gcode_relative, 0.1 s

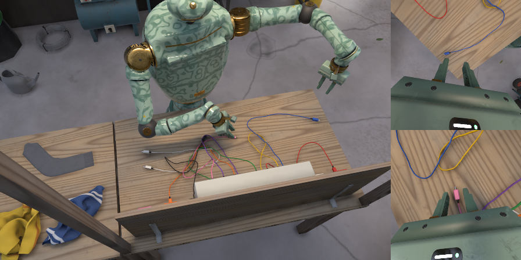R 383 65 58, 31 47 -83, 84 -54 1, 34. L 463 471 271, 6 -14 -99, -93 -37 -1, 34. Base. Camera 933 -394 1320, -45 21 -87, 44 90 -1

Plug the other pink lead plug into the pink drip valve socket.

T1 G91 G1 X-0.5 Y1.5 Z-11.8 A0.0 B0.3 C0.0 S27.7
